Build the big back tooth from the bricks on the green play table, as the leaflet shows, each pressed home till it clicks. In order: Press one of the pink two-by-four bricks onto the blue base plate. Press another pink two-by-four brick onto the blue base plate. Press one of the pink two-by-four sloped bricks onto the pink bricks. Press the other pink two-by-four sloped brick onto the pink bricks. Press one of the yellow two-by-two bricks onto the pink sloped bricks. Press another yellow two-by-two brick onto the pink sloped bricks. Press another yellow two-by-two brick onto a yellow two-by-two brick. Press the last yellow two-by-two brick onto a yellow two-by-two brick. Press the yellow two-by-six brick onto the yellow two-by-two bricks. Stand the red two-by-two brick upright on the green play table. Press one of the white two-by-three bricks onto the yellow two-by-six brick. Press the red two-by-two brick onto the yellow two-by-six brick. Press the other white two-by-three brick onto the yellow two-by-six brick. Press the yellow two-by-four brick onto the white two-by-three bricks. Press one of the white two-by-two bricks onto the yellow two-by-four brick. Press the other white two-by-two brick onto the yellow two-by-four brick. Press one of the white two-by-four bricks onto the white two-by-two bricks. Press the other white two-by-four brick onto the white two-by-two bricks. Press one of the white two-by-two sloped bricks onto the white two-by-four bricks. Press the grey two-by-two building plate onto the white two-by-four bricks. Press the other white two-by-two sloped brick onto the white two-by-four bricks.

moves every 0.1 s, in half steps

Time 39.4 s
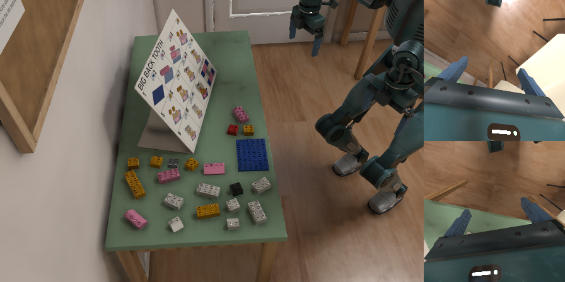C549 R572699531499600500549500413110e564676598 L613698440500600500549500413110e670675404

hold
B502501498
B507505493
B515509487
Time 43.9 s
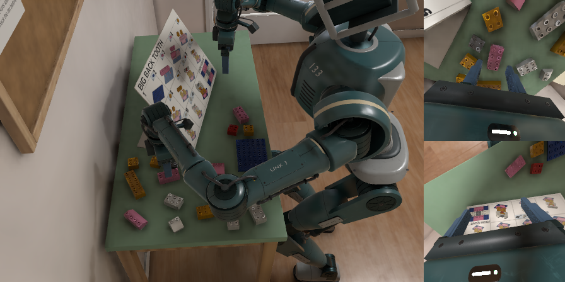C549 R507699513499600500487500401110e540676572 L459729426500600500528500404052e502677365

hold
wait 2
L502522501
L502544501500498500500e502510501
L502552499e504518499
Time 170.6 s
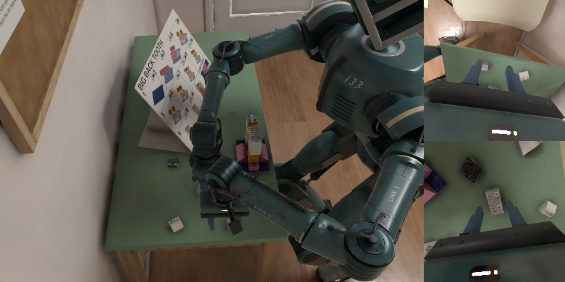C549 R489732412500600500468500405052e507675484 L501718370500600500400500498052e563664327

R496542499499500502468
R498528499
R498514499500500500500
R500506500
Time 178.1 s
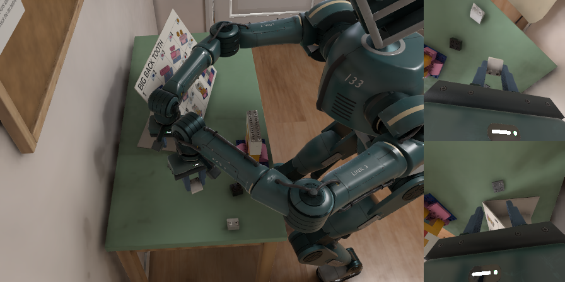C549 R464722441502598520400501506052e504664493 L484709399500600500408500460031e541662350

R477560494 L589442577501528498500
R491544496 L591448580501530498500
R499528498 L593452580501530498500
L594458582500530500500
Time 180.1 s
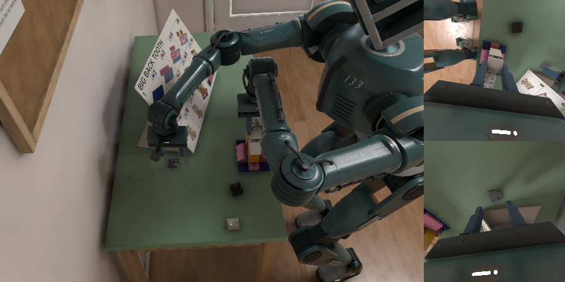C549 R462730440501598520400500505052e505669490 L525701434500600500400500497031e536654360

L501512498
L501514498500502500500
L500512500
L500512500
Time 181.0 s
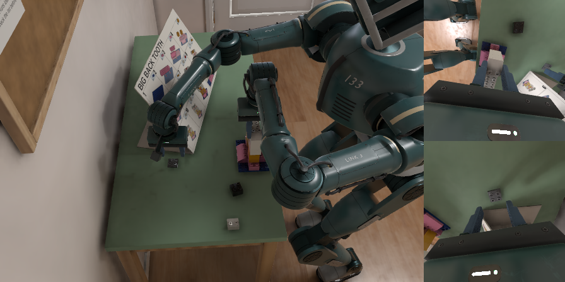C549 R462730440501598520400500505052e505669490 L526705434499600500400499498031e536656360

L501518498
hold
R498504499
R496522499 L500514500
R494540498 L500508500
R494548498 L500506500
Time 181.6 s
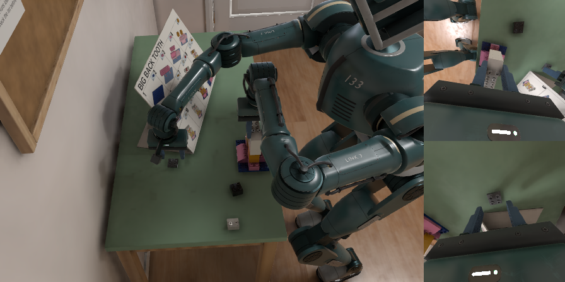C549 R461734440501598520400500505052e505671489 L525705434500600500400500498031e536656360

R495542497502498501468 L500502500500500500521
R497528497
R498516499499500502500
hold
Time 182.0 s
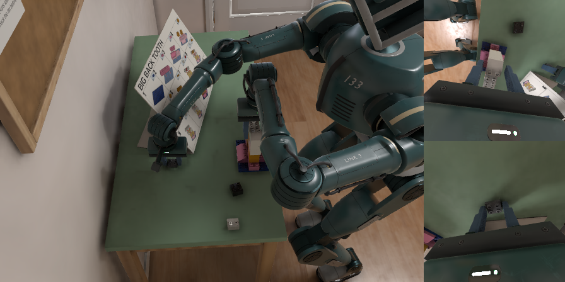C549 R461740440501598521400500504036e506675487 L525705434500600500400500498047e536657360

hold
hold
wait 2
R502488501 L501488498
R504472501 L498474493
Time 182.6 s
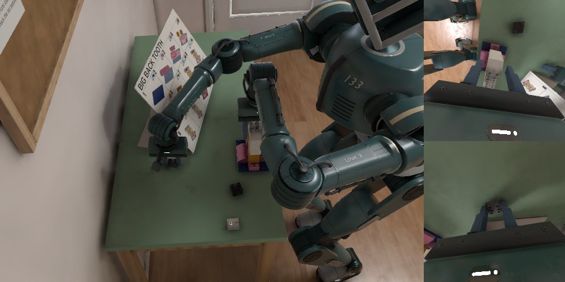C549 R461740440501598520400500505031e506674487 L526704434500600500400500498052e536656360

R508440502 L489462470
R520418503 L478462443500498500500
R543400503 L467484413
R567398505501498498500 L457510394500498500500
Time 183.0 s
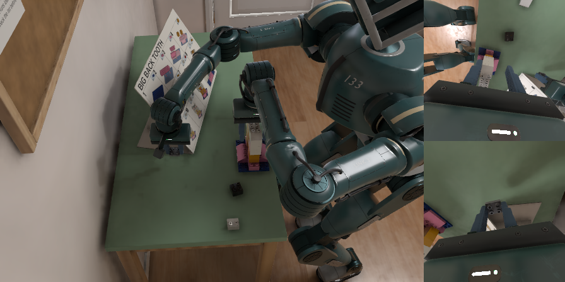C549 R465724441500598519400499505031e504666494 L521698423499600500400499497052e541654351

R587406508501496498500 L456532385e554524421
R601414508501496498500e502442546 L456544385498498499500e555524425
R611428510501496498500e506428539 L460556392498498499500
R617436510503496497500e512422532 L462566399
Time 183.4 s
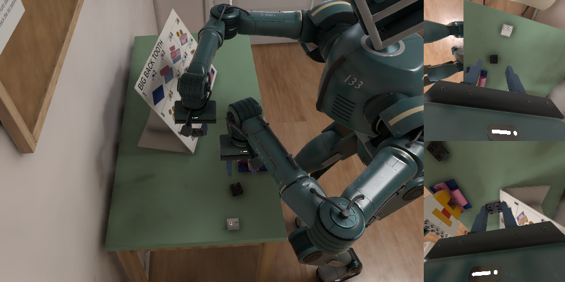C549 R485706442499598519400498501031e504654504 L512707399500600500400500496052e552660336

R623446511501496496500e512440526 L470576418500498500500
R621452511501496498500e514446518 L476580440
R617466512e516448510 L486574465
R609480510501498498500e513462499 L492564481
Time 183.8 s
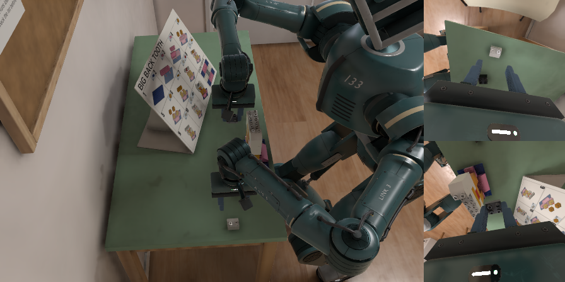C549 R507697444498598519400499498031e507641509 L507721386500600501400500495052e558668331

R585506506501498496500e503486495 L498544493
R561526504 L499528498
R531534502 L500512500
R510526501
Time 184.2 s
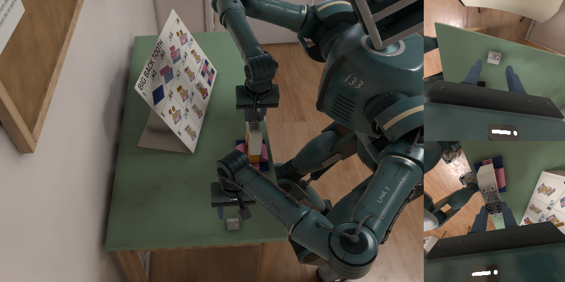C549 R524699446499598520400500497031e507640507 L507729385500600500400500495052e559670330

R500516500
R500510500
hold
hold
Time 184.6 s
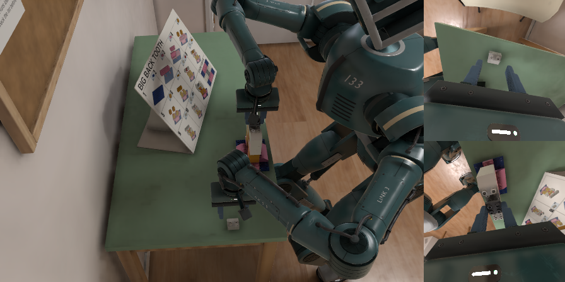C549 R524702446500598520400500497031e507641507 L507729385500600500400500495052e559670330

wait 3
R501506498498500501500
R501512498
R500514500
R500512500
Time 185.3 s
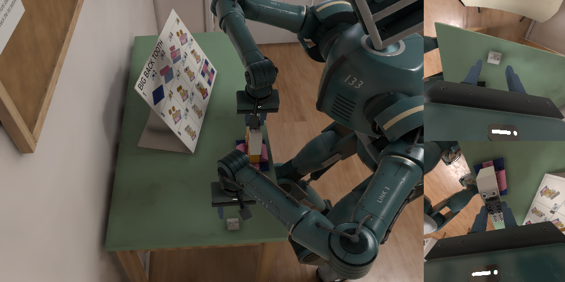C549 R524704446499598519400500498031e507642508 L507729385500600500400500495052e559670330

R500510500
R500512500
R502518501
R502522501
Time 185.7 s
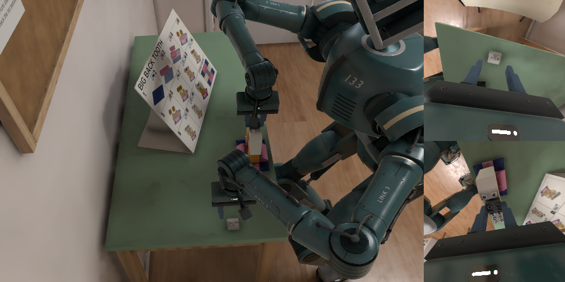C549 R524704446499598519400499498031e507643507 L507729385500600500400500495052e559670330

R502524501
hold
hold
R502514501
R500508500
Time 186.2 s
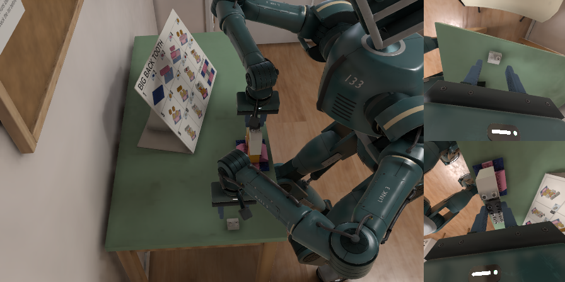C549 R524705446498598519400499498031e507643507 L507729385500600500400500495052e559670330

R500500500
R500496500
hold
R499498502
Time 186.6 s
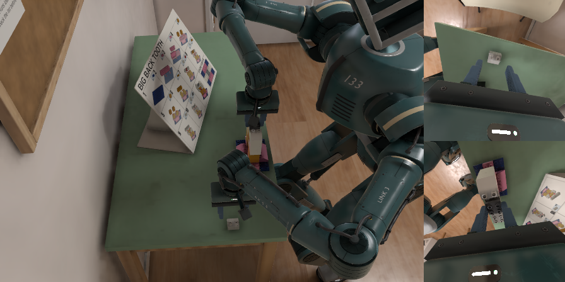C549 R524704446499598519400500497031e507643507 L507729385500600500400500495052e559670330

R499502502
R500506500
R500510500
R500512500
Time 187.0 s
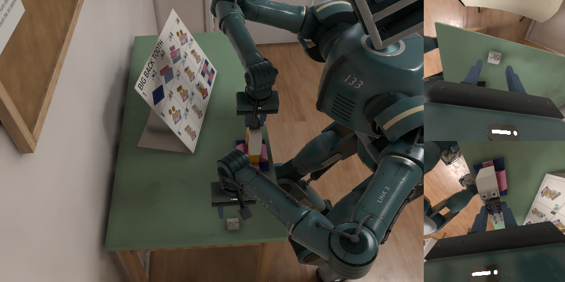C549 R524705446499598519400499498031e507643508 L507729385500600500400500495052e559670330

R502516501
R502522501
hold
hold
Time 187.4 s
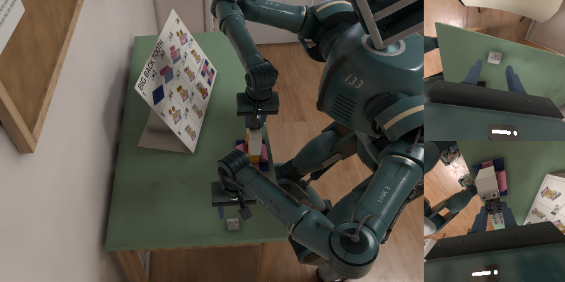C549 R524706446499598519400499498031e506643507 L507729385500600500400500495052e559670330

R502512501 L498524499
R502508501 L500544500498500499500
R500504500 L500550500
R500500500500500500520 L500542500500500500468
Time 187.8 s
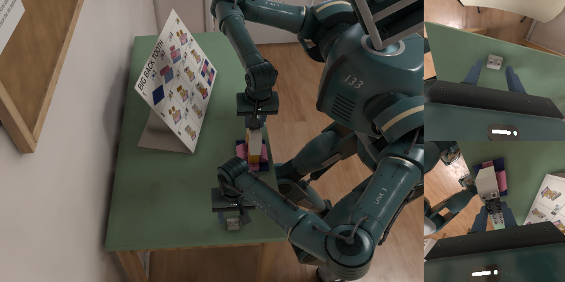C549 R524706446499598519400499498031e506644507 L507737385500600500400500495051e558673331

L500530500
L500516500
L500506500
hold
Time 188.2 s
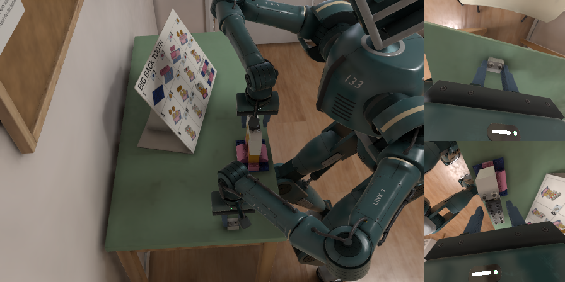C549 R524705446499598519400499498051e506643507 L507740385500600500400500495031e558675331

R500500500
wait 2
R499488502 L500490500
R495476505 L499470502
R477466523496500499500 L501436504
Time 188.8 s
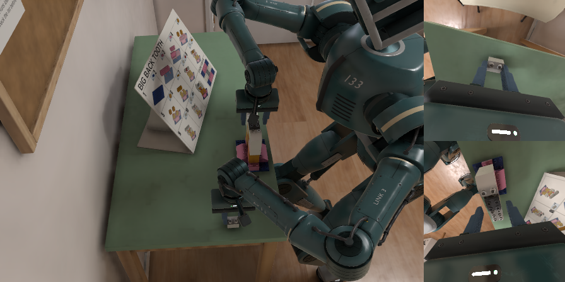C549 R523702447499598519400499497051e507642508 L507736385500600500400500495031e558674331

R460468543494500498500 L503410511
R439490567490500499500 L507386527
R427520580485500500500e524528614 L511378544e475442518
R422542587484500500500e531540618 L515386568e464442534
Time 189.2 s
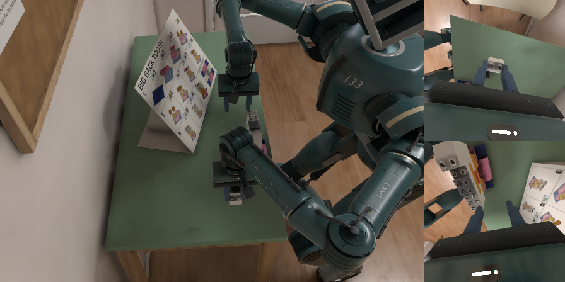C549 R512701458499599512400500498051e510645527 L508716390500600500400500495031e556665332

R422548585485500500500e537544605 L520402588e451450547
R428550576488500499500 L526422606e448456559
R437548568490500499500 L529438619500502500500
R451542553492500500500 L531454626
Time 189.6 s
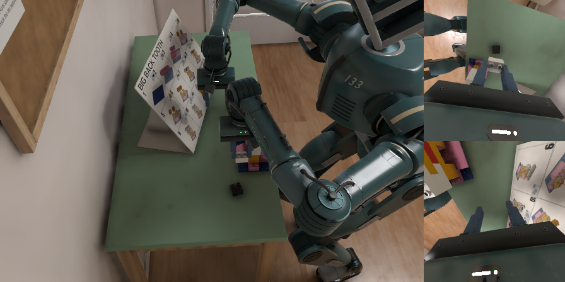C549 R496712476500600501400500498051e517653545 L514697414500600499400500496031e545655344

R463536540 L532464630502502501500
R477528525 L532474630
R488520513 L532484630502502501500e460474607
R497510505 L532498624e468480607
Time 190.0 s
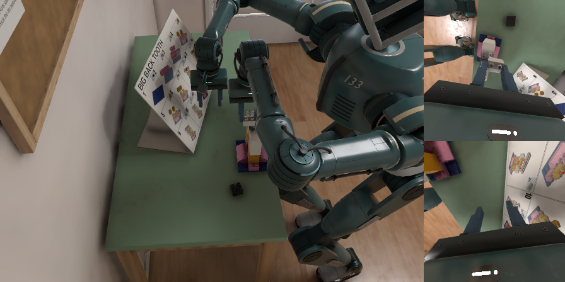C549 R491718481500600500400500498051e519657550 L521692441500600499400500497031e534649366

L528512613502502501500e476492599
L521528586
L514540557
L507538529
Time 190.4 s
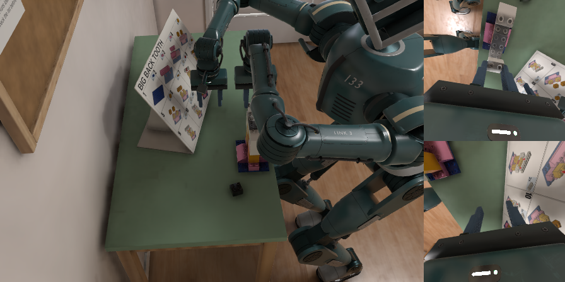C549 R491718481500600500400500498051e519657550 L525697457500600500400500498031e530650383

L502528509
L500518500
L498510499
L498504499
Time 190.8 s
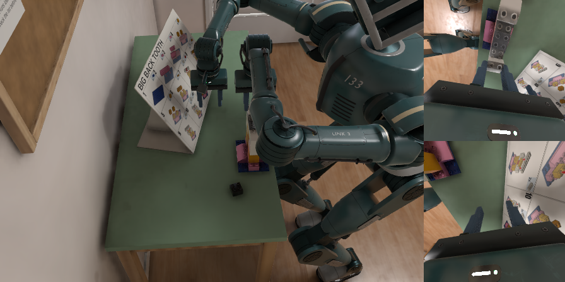C549 R491718481500600500400500498051e519657550 L525701458500600500400500498031e530652383

hold
hold
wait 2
L501504498
L501510496
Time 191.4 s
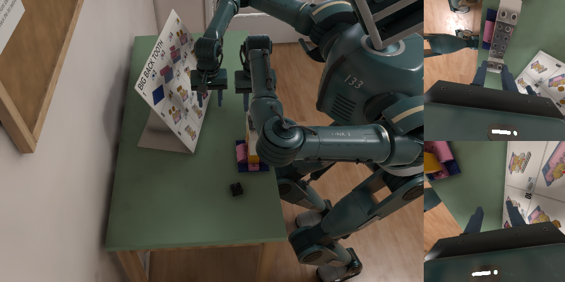C549 R491718481500600500400500498051e519657550 L525702458500600500400500498031e530652383

L501512496
L501512498
L500510500
L500512500
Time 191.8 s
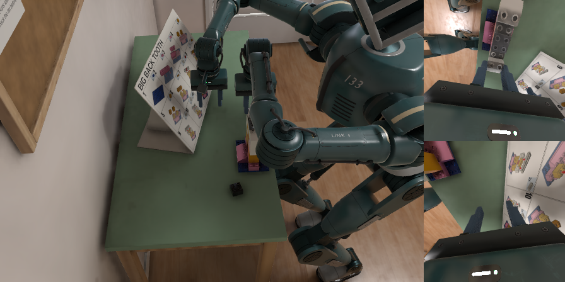C549 R492717481500600500400500498051e519657550 L525704458500600500400500498031e530654383

L500518500
L500524500
L500524500499502498500
hold
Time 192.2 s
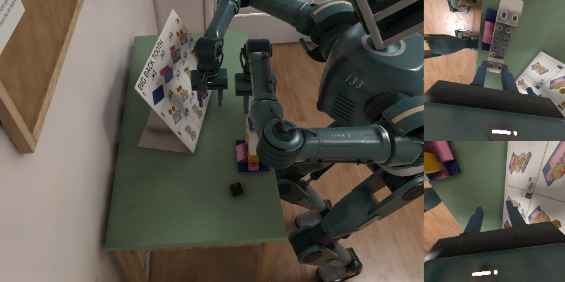C549 R492717481500600500400500498051e519657550 L525704458500600500400500498031e530654383

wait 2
L500516500
L500508500500500500500
L500502500
L500496500
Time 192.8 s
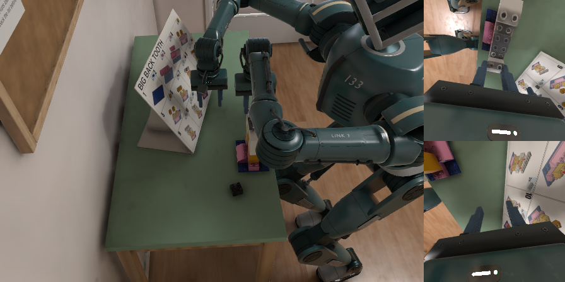C549 R492718481500600500400500498051e519657550 L525704458500600500400500498031e530654383

L499496502
L499498504
L499502502
L500506500
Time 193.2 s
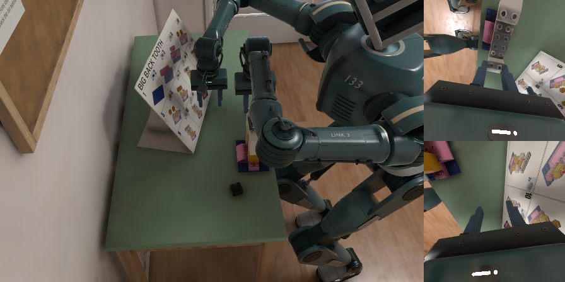C549 R491717481500600500400500498051e519657550 L525703458500600500400500498031e530654383

L500510500
L500512500
L500518500
L501522498
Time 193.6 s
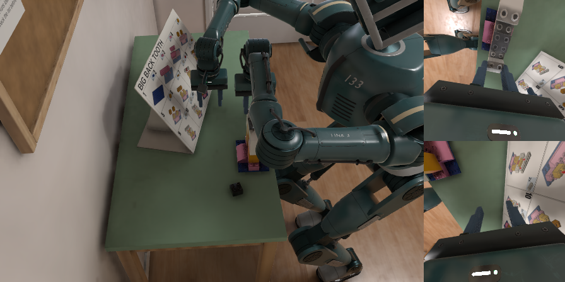C549 R492717481500600500400500498051e519657550 L525704458499600500400499498031e530654383

L501518498
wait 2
L501514498
L500508500
L500504500
L500502500500500500521
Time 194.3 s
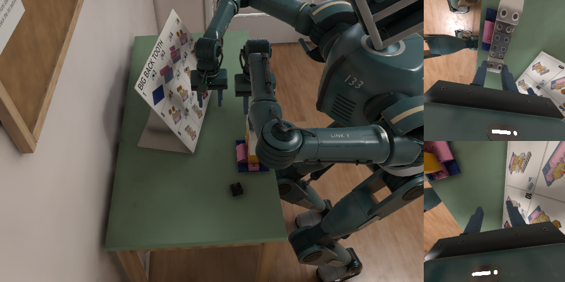C549 R492718481500600500400500498051e519657550 L525705458500600500400500498031e530654383

L500500500
hold
hold
L498498499
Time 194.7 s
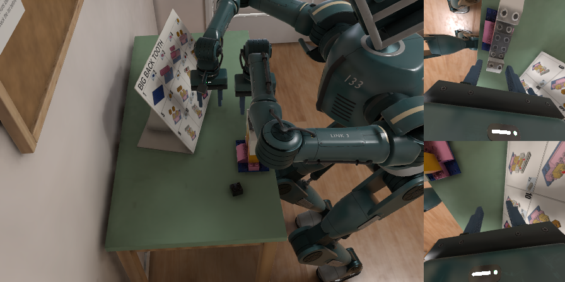C549 R491717481500600500400500498051e519657550 L525705458500600500400500498052e530654383

L498486499
L500470500
L502444501e505464503
L500424500
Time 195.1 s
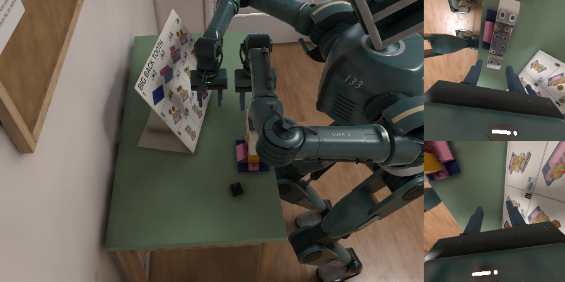C549 R491717481500600500400500498051e519657550 L525699458500600500400500498052e530651383

L500418500
L502430501
L500450500
L500470500
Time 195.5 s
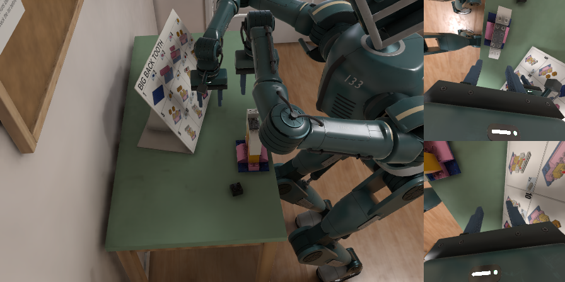C549 R491717481500600500400500498051e519657550 L525684458500600500400500498052e532643384

L500488500
hold
hold
hold
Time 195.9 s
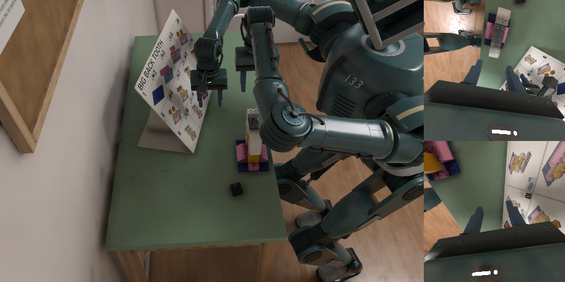C549 R491718481500600500400500498051e519657550 L525682458500600500400500498052e532643385

hold
hold
hold
hold
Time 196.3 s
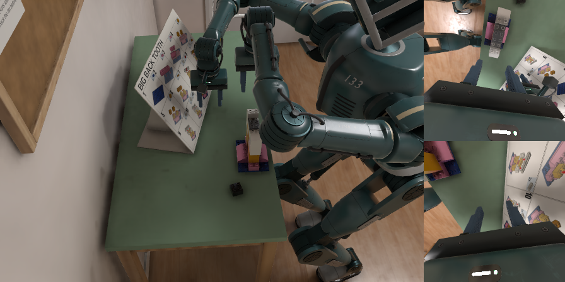C549 R491717481500600500400500498051e519657550 L525682458500600500400500498052e532643385

hold
hold
hold
hold
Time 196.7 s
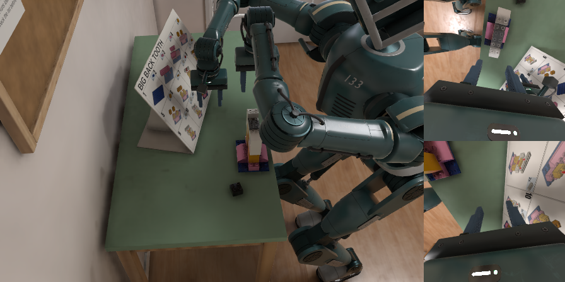C549 R491717481500600500400500498051e519657550 L525682458500600500400500498052e532643385

done
